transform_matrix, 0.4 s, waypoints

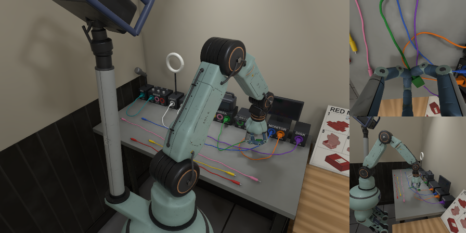R 442 -138 87, 6 1 -100, 85 -53 5, 1, tips 0 1 131, 11 9 131, -10 5 131. Base. Camera -437 -279 786, 70 46 -54, 52 -85 -4
matrix: 0.524 0.849 0.062 0.442 0.851 -0.526 0.006 -0.138 0.038 0.050 -0.998 0.087; gripper: 0.001; thumb: 0.000 0.001 0.131; index: 0.011 0.009 0.131; middle: -0.010 0.005 0.131
base: 0.000 0.000 0.000

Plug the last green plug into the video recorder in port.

matrix: 0.058 0.992 0.111 0.480 0.997 -0.062 0.034 -0.079 0.041 0.109 -0.993 0.086; gripper: 0.000; thumb: 0.000 0.012 0.123; index: -0.003 -0.002 0.120; middle: 0.004 -0.002 0.120
